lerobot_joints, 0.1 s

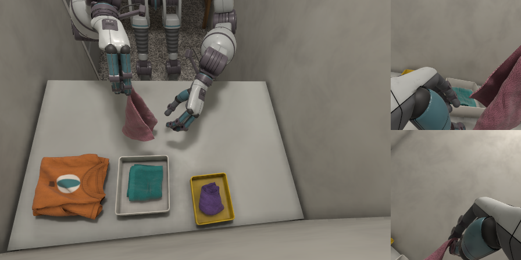R joints 30 13 -16 129 -4 -69 14, 691 -122 354, 64 -2 -77, 76 13 64, 0, tips 22 53 153, 32 68 155, 7 58 153. L joints 23 16 -19 109 33 -52 44, 681 7 145, 16 -73 -66, -99 -11 -11, 31, tips 21 -34 153, 30 -86 154, 6 -85 154. Torso joints 550. Base. Camera 1035 -42 822, -40 18 -90, 14 98 13
{"right_j1.pos": 29.7, "right_j2.pos": 12.9, "right_j3.pos": -16.2, "right_j4.pos": 129.4, "right_j5.pos": -4.1, "right_j6.pos": -69.5, "right_j7.pos": 14.0, "right_grip.pos": 0, "right_thumb_x.pos": 21.8, "right_thumb_y.pos": 52.9, "right_thumb_z.pos": 153.3, "right_index_x.pos": 31.6, "right_index_y.pos": 68.1, "right_index_z.pos": 154.9, "right_middle_x.pos": 6.5, "right_middle_y.pos": 57.9, "right_middle_z.pos": 153.4, "left_j1.pos": 23.0, "left_j2.pos": 16.3, "left_j3.pos": -18.9, "left_j4.pos": 108.9, "left_j5.pos": 32.9, "left_j6.pos": -52.5, "left_j7.pos": 44.2, "left_grip.pos": 26, "left_thumb_x.pos": 21.4, "left_thumb_y.pos": -33.6, "left_thumb_z.pos": 152.7, "left_index_x.pos": 29.7, "left_index_y.pos": -85.8, "left_index_z.pos": 154.2, "left_middle_x.pos": 5.9, "left_middle_y.pos": -85.1, "left_middle_z.pos": 154.3, "t1.pos": 550.0, "forward.pos": 0.0, "left.pos": 0.0, "turn_left.pos": 0.0}

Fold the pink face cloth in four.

{"right_j1.pos": 29.7, "right_j2.pos": 12.9, "right_j3.pos": -16.1, "right_j4.pos": 129.4, "right_j5.pos": -4.0, "right_j6.pos": -69.4, "right_j7.pos": 14.0, "right_grip.pos": 0, "right_thumb_x.pos": 24.4, "right_thumb_y.pos": 80.7, "right_thumb_z.pos": 141.1, "right_index_x.pos": 29.2, "right_index_y.pos": 48.9, "right_index_z.pos": 146.4, "right_middle_x.pos": 6.9, "right_middle_y.pos": 51.2, "right_middle_z.pos": 149.7, "left_j1.pos": 27.2, "left_j2.pos": 16.9, "left_j3.pos": -19.7, "left_j4.pos": 104.8, "left_j5.pos": 37.1, "left_j6.pos": -52.9, "left_j7.pos": 42.0, "left_grip.pos": 27, "left_thumb_x.pos": 21.4, "left_thumb_y.pos": -31.8, "left_thumb_z.pos": 153.0, "left_index_x.pos": 30.1, "left_index_y.pos": -85.9, "left_index_z.pos": 154.2, "left_middle_x.pos": 5.8, "left_middle_y.pos": -85.6, "left_middle_z.pos": 154.3, "t1.pos": 550.1, "forward.pos": -0.1, "left.pos": 0.0, "turn_left.pos": 0.0}
